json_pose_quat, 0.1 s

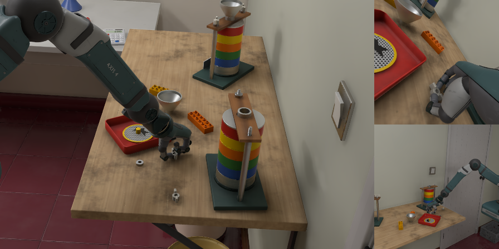R 465 476 2, 0 0 -100, 67 74 0, 4, tips 18 32 107, 18 59 108, 6 44 66. Base. Camera 654 -562 815, -13 82 -55, 98 19 5
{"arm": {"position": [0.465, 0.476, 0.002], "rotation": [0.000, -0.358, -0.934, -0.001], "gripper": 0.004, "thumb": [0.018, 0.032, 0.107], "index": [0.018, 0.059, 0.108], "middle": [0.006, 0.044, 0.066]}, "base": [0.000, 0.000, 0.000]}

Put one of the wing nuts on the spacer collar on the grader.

{"arm": {"position": [0.468, 0.475, 0.027], "gripper": 0.000, "thumb": [0.018, 0.038, 0.103], "index": [0.020, 0.052, 0.105], "middle": [0.006, 0.044, 0.063]}}
